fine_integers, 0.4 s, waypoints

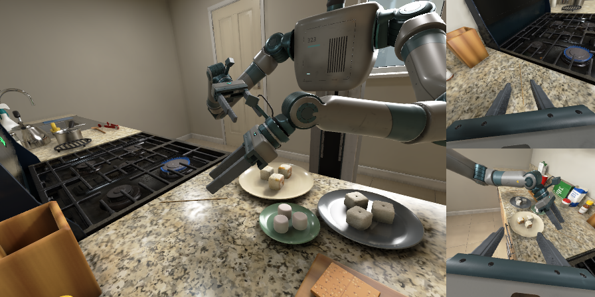R 526 -117 156, 32 77 -55, 93 -38 0, 90. L 786 -36 57, 52 -61 -60, -77 -64 0, 53. Camera 1071 296 308, -66 -66 -36, -67 73 -11
52591,-11722,15644,-19738,-13249,-10644,9009,78566,-3554,5666,22810,-10617,11401,5270

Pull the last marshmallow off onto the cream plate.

52586,-11708,15647,-19748,-13256,-10644,9010,75163,555,12696,22464,-10505,11751,7971
